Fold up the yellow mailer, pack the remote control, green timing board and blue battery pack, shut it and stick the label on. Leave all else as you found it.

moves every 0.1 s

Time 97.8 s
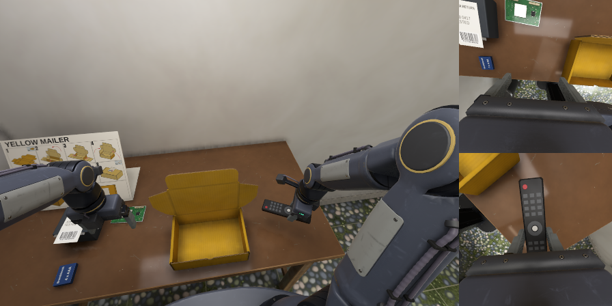C545 R554659336490599511533493594044e565536287 L419639316500600500599500514100e424533253

R447497462497482502500
R441496470497482502500
R438496476497483503500
R435496481497482504500
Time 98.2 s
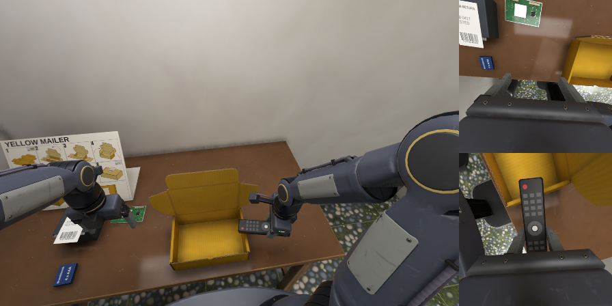C545 R531658323486599504509497600044e561534284 L419639316500600500599500514100e425533254

R434496486498483504500
R432497491499486505500
R431499496499490505500
R436508501499495505500e460510523
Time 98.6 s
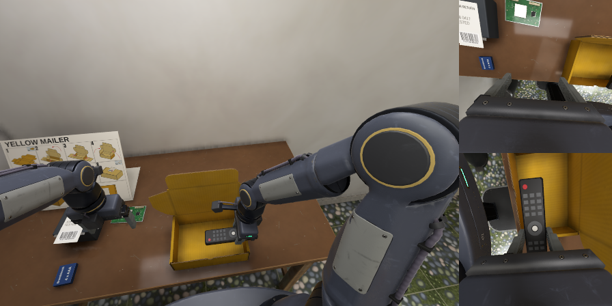C545 R504657319481598498488499599044e549535291 L419639316500600500599500514100e425533253

R447515505499499505500e461514525
R464514505499500504500
R481507504
R493502502
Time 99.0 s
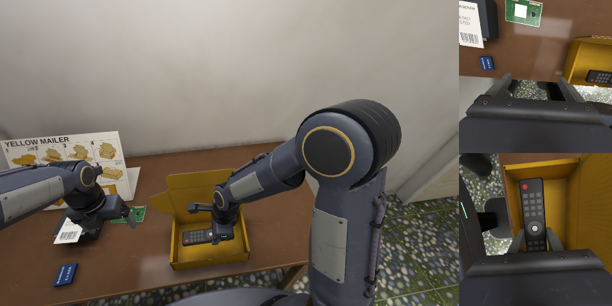C545 R489662321477597497486500599044e538539298 L419639316500600500599500514100e425533253

hold
hold
hold
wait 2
R501500500
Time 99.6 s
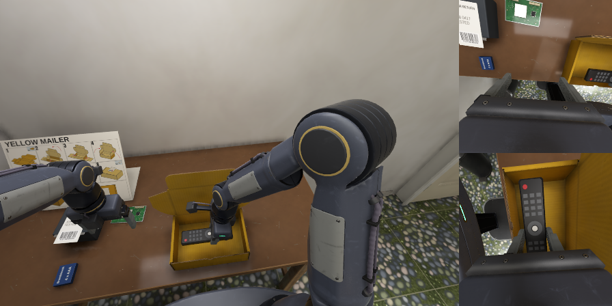C545 R488662321476597497487500599044e537540298 L419639316500600500599500514100e425533253

hold
hold
hold
R501512501
R501525503
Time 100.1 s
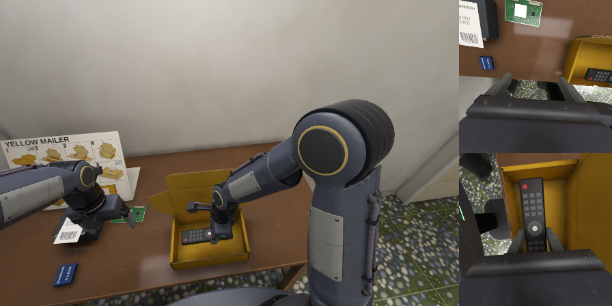C545 R489664322476597497487500599044e536541300 L419639316500600500599500514100e425533253

R500531504
R500531504500499501500
R501535502
R501535500
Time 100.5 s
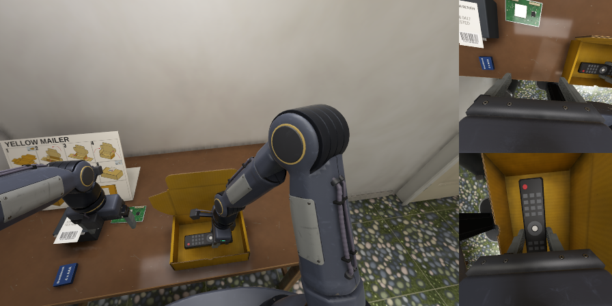C545 R488676323476597496486500599044e531550311 L419639316500600500599500514100e425533253

R501527499
R501517499
R501508499
R500504499501500500513
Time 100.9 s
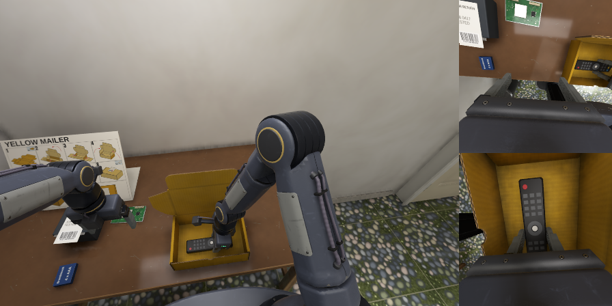C545 R489687323476597496486500599044e528556317 L419639316500600500599500514100e425533253

hold
hold
hold
hold
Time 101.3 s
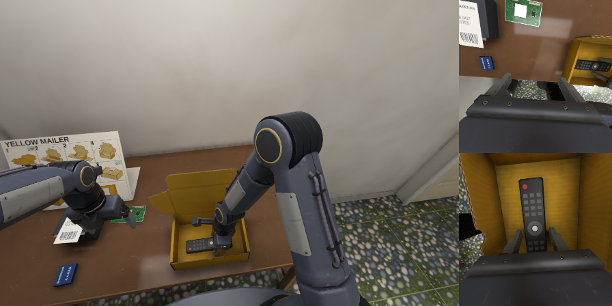C545 R488687323476597497486500599057e527556317 L419639316500600500599500514100e425533253

hold
hold
hold
R501480499 L493506513499514501500
R501460499 L484514527498529501506
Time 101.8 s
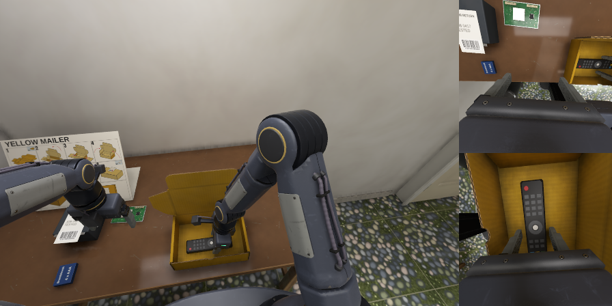C545 R488682323476597497486499599057e528554316 L417641320499600499600501501100e426533256

R501446498 L480518535498538502500
R506445495 L481519535498540502500
R525452494500500498500e534470460 L483520534499540502500
R548465496500500497500e541477465 L487521533499540502500
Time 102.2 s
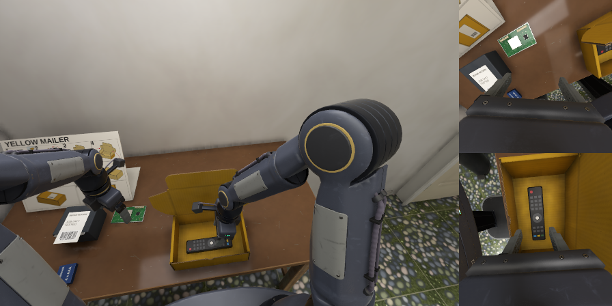C545 R495662322477597497486500599057e540540299 L410649334496600497586502449100e427538276

R561472498500500495500 L492522534498540502500
R564474500500500494500 L497523535498540502500
R563476504501500493500 L501524534499540502500
R564478507501500492500 L503526532499540502500
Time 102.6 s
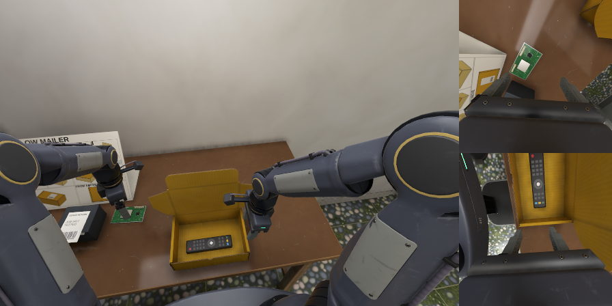C545 R520651323485599498486499599057e558534285 L408659348492600498544501410106e424547290

R564480512501500492500 L502532523499538502500
R564482516501500492500 L499537513498534501500
R563483519501500492500 L498525505499522501500
R562483521501500492500 L500509501
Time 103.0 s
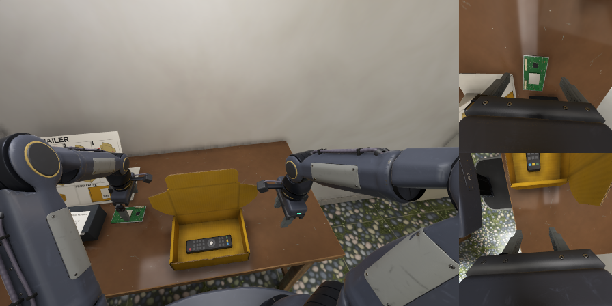C545 R545644329494600499487500599057e569533275 L408671353490599499506499400106e421556300

R559484519501500494500 L501499499
R555486517500500496500
R538490512500500497500
R520495506
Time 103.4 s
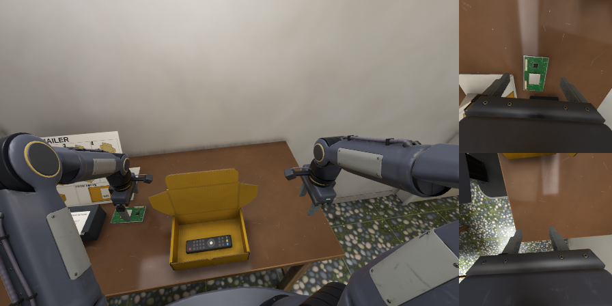C545 R563639336499600500487500599057e572534273 L408671353489599499506500400106e421556300

R507498502
hold
hold
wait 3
R499499498 L499499499
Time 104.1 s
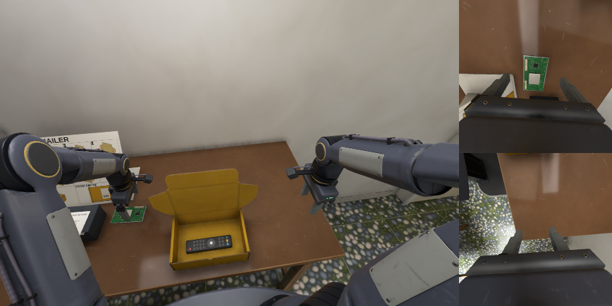C545 R564639336500600500487500599057e573534273 L408671353489599499506500400106e421555300

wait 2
R500500499
hold
L500502499500500500496
L497517499
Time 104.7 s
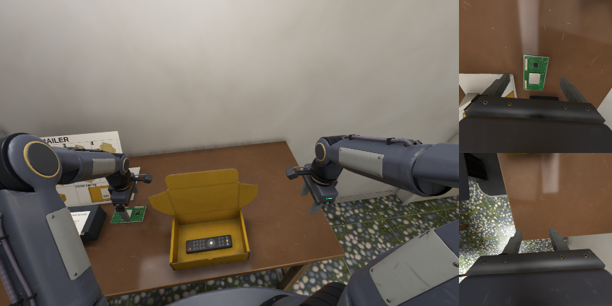C545 R564639336500600500487500599057e573534273 L408671353490599499506500400106e421556300

L495533499
L494539498500500500496
L495534499
L497522499501500500496
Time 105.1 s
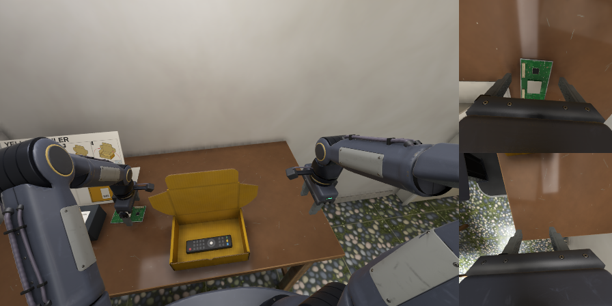C545 R564639336500600500487500599057e573534273 L406685353490599499506500400099e419564307

L499512499
L500505499
hold
hold
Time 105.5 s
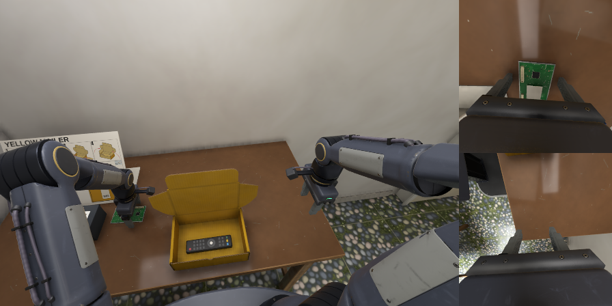C545 R564639336500600500487500599057e573534273 L405688353490599499507500400095e418566308

L500499499500500500496
hold
L500499499500500500496
hold
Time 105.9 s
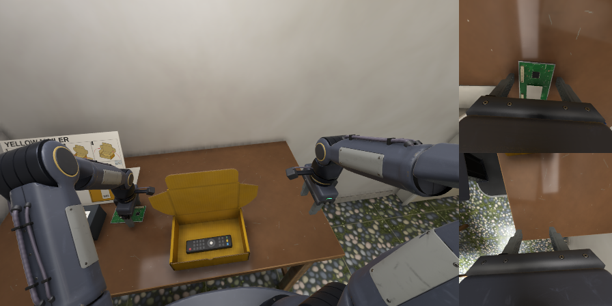C545 R564639336500600500487500599057e573534273 L405688353490599499507500400088e418566308

L500499499500500500496
hold
L500499499500500500496
hold
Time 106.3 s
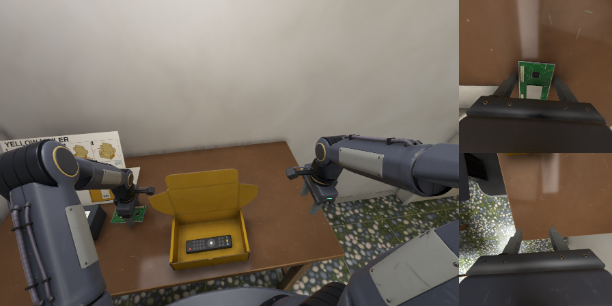C545 R564639336500600500487500599057e573534273 L405688353490599499507500400079e418566308

L500499499500500500496
hold
L501500499500500500496
hold
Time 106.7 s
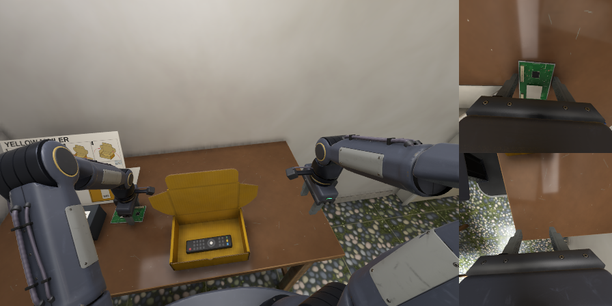C545 R564639336500600500487500599057e573534273 L405688353490599499507500400071e418566308

L500500499500500500496
hold
L500499499500500500496
hold
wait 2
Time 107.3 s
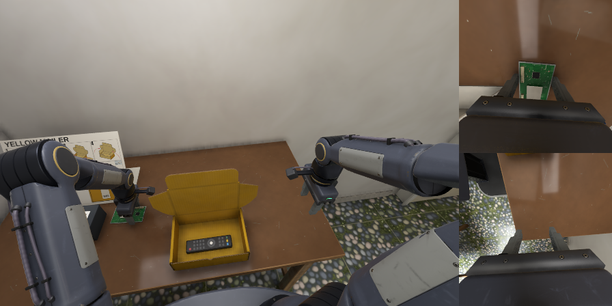C545 R564639336500600500487500599057e573534273 L405688353490599499507500400069e418566308

L501489500
L502477499
L503458497
L504443493e507465470
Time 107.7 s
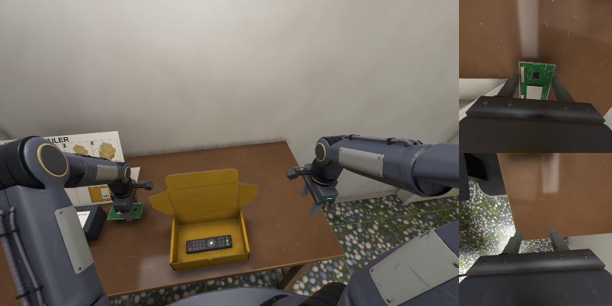C545 R564639336500600500487500599057e573534273 L406677352490599499507500400069e419560304

L507437485
L511440476500499500500
L516448465
L521456457500499500500
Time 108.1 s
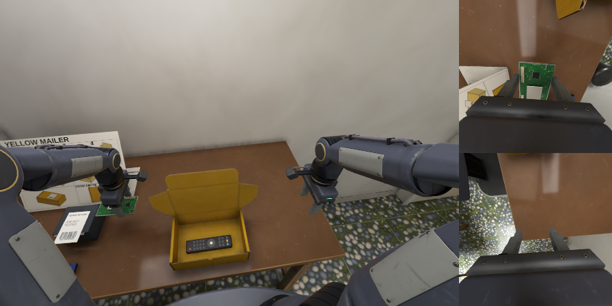C545 R564639336500600500486500599057e573534273 L411654342490599500507501400069e422545286

L527466452499499500500
L533473451499498500500
L541481453
L549489457
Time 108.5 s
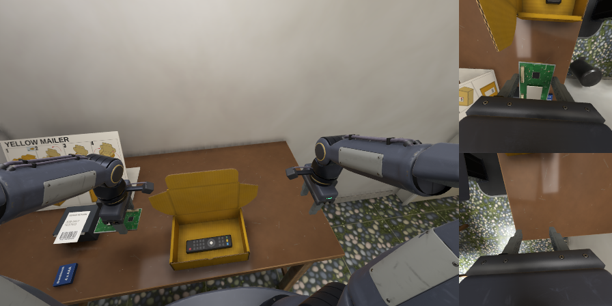C545 R564639336500600500487500599057e573534273 L426644323489599500509501400069e424536265

L556499467500499500500
L560506476500498500500
L563513485
L563516493499499499500
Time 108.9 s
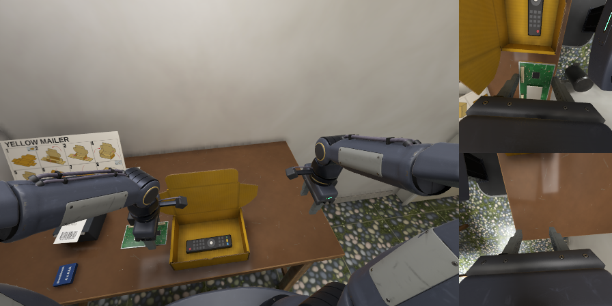C545 R564639336500600500487500599057e572534274 L450647314489599499511501401069e428534263

L565518499499499499500
L565517504500498499500
L565515509e547508535
L562515513e548511533
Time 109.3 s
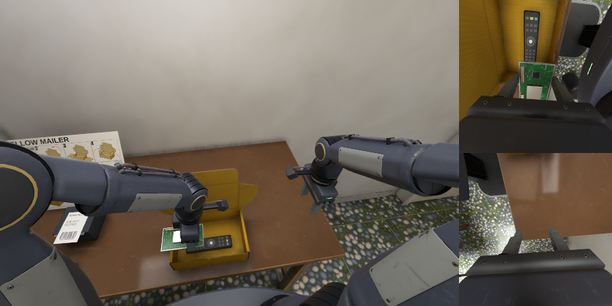C545 R564639336500600500487500599057e572534273 L476653317490599498513500401069e443536278

L553520517500499500500
L541525518
L524520514
L512511507
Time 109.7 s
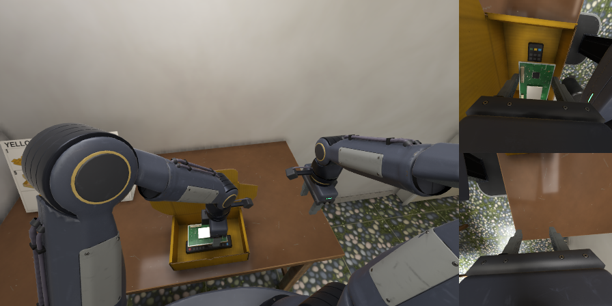C545 R564639336500600500487500599057e572534273 L490662323489599498514499401069e459543290

L504503502
L501501500
hold
hold
hold
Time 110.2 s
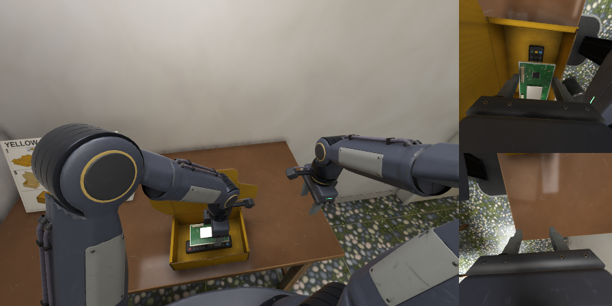C545 R564639336500600500487500599057e572534273 L491663323490599498514500401069e460544291

hold
hold
L499499499
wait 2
L498518504
L497536509
L497545507500501500500
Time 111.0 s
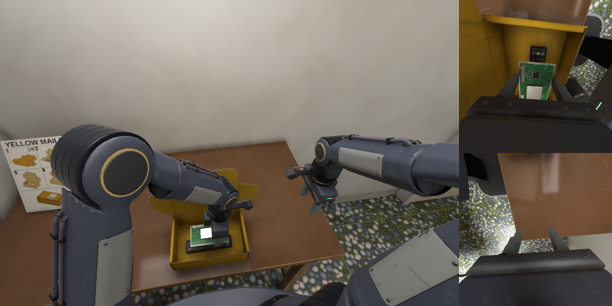C545 R564639336500600500487500599057e572534273 L491670325489599498514499401069e463548296

L499539502
L499528499
L499516499
L499507499
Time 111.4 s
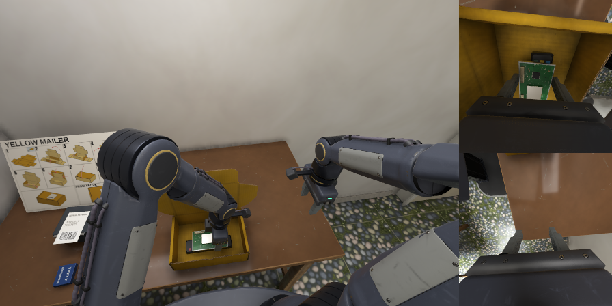C545 R564639336500600500487500599057e572534273 L490682326489599498513500401069e469555303

L500503499501500500513
L500501499
L499500499500500500500
hold
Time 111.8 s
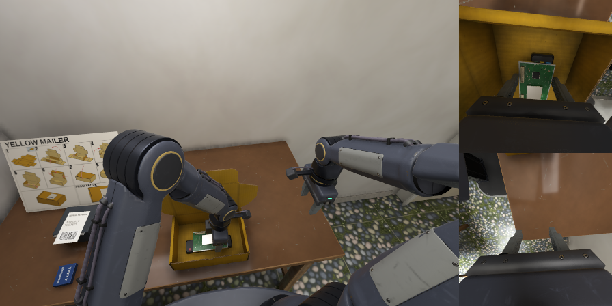C545 R564639336500600500487500599057e572534273 L490684326489599499513500401076e470555303

hold
hold
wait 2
L500480499
L500460499
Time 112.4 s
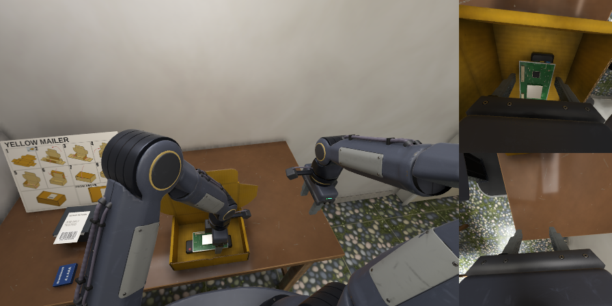C545 R564639336500600500487500599057e572534273 L490681326489599498513500401082e468554302

L500447497
L495450492500499499500
L474466484500497497500
L451483477501494495500
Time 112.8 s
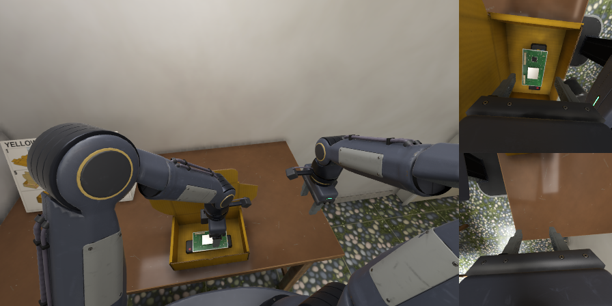C545 R564639336500600500486500599057e572534273 L487662323491600499514500401082e456543291

L438493473503485493500
L438495473504477491506
L441495474503473491500
L441496476502473492500
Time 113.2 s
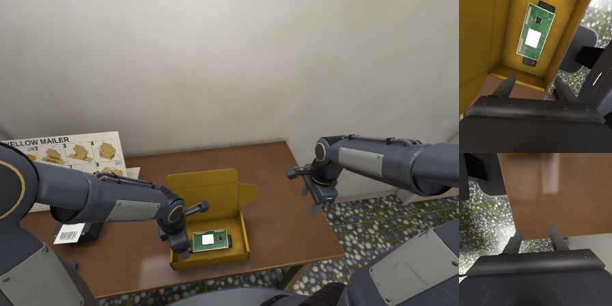C545 R564639336500600500486500599057e572534273 L463660313503600503541501409085e436536276

L439497478502473493500
L438498479502472494500
L438499482501472495500
L438500484501472495500
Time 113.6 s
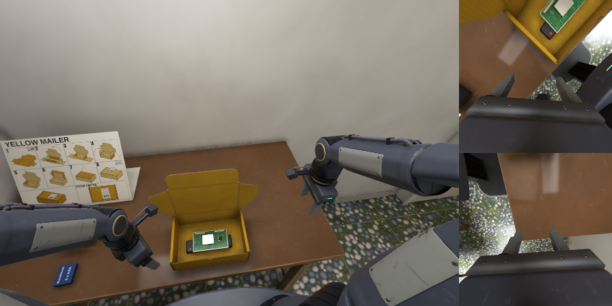C545 R564639336500600500486500599057e572534274 L438659305511599508573498432088e422535259

L437501487501472496500
L436502488501472498500
L436503489501473499500
L435503490501472499500
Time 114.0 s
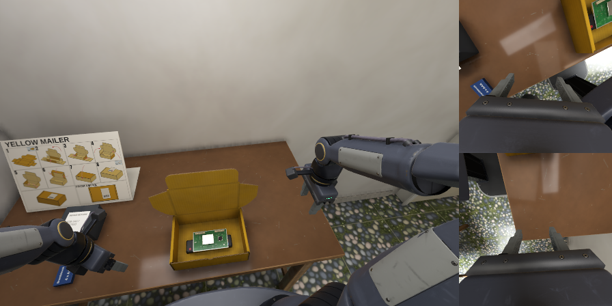C545 R564639336500600500487500599057e572534274 L412660300511598514594495465088e418536253

L435503491501472500500
L436503491501473501500
L436502490502473501500
L438503489502474502500
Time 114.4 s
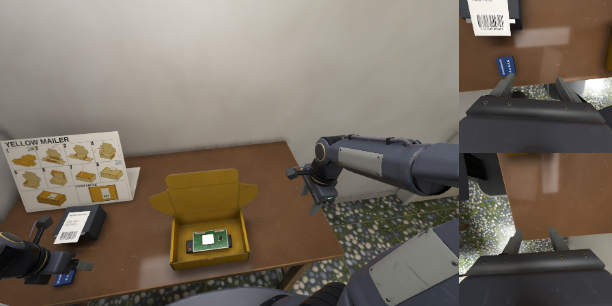C545 R564639336500600500487500599057e573534273 L386661296505598520600494504088e413538256

L449515493501483504500
L460527498500493505500e475520528
L476525500e480517522
L488514500500500502500
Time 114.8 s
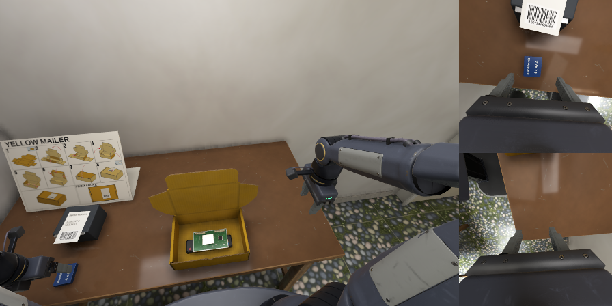C545 R564639336500600500487500599057e573534273 L369669295498598520598499519088e405544264

L497504500
hold
hold
hold
hold
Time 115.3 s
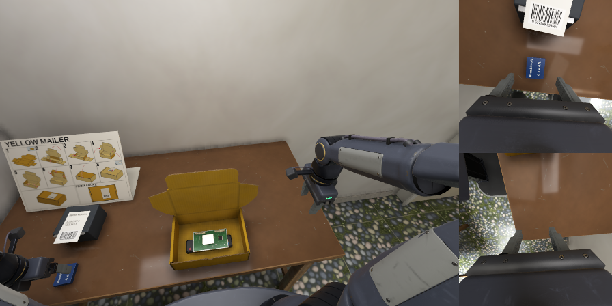C545 R564639336500600500486500599057e573534273 L367671295497598520598500519088e404545265

hold
L502499499
hold
L502499499
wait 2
